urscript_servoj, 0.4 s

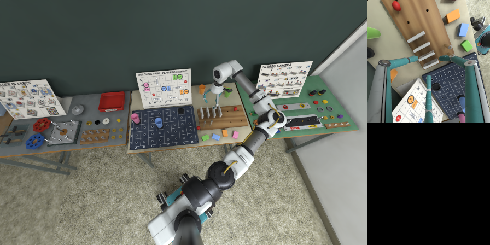R joints 91 89 -78 87 -91 101 86, 426 -566 190, 0 1 -100, -5 100 1, 67, tips 0 -40 200, 34 20 199, -34 20 200. Torso joints 344. Base. Head -36 62. Camera 63 -50 1030, 38 -27 -89, -59 -81 0
servoj([1.5898, 1.5475, -1.3572, 1.5219, -1.5802, 1.7580, 1.4948])
rq_move(157)
set_thumb([0.000, -0.040, 0.200])
set_index([0.034, 0.020, 0.199])
set_middle([-0.034, 0.020, 0.200])
set_torso([0.344])
set_base([0.000, 0.000, 0.0000])
set_head([-0.6305, 1.0837])

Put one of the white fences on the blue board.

servoj([1.5139, 1.6334, -1.3967, 1.4282, -1.5809, 1.6393, 1.6723])
set_index([0.035, 0.020, 0.199])
set_middle([-0.035, 0.020, 0.200])
set_head([-0.6280, 1.0837])
